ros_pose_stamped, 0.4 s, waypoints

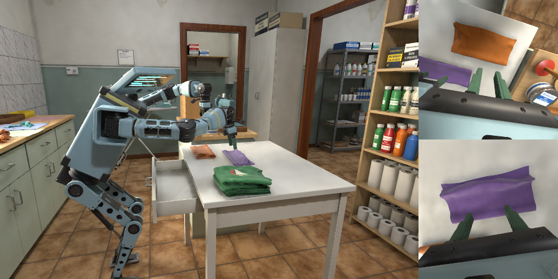R 711 -140 906, 22 0 -98, 0 -100 0, 70. L 581 53 1028, 1 -1 -100, -2 100 -1, 27. Base. Camera 243 -1445 1291, 23 94 -25, 97 -24 1
right_pose: {position: {x: 0.7106, y: -0.1404, z: 0.9055}, orientation: {x: -0.994, y: -0.001, z: -0.112, w: 0.001}}
right_gripper: {position: 0.0698}
left_pose: {position: {x: 0.5805, y: 0.0527, z: 1.0283}, orientation: {x: -0.012, y: 1.000, z: -0.004, w: 0.003}}
left_gripper: {position: 0.0269}
base: {forward: 0.0000, left: 0.0000, turn_left: 0.000}

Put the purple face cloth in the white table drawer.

right_pose: {position: {x: 0.7219, y: -0.1382, z: 0.8990}, orientation: {x: -0.993, y: -0.001, z: -0.116, w: 0.001}}
left_pose: {position: {x: 0.5803, y: 0.0526, z: 1.0283}, orientation: {x: -0.012, y: 1.000, z: -0.004, w: 0.003}}
